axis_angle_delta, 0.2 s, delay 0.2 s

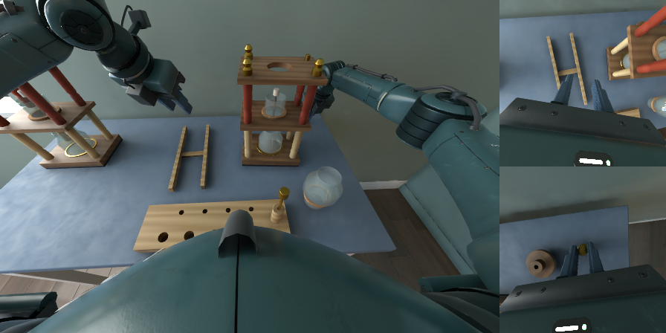R 700 -271 31, 34 3 -94, 10 -100 0, 18. L 478 146 220, 47 -18 -86, -34 -94 0, 36. Base. Head -3 50. Camera 106 -4 431, 64 -3 -77, -5 -100 0

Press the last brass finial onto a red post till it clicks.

right position: -0.2 0.1 6.6; rotation: 0.05 -0.35 0.94 0.3; gripper: 1.3
left position: 0.0 0.0 0.0
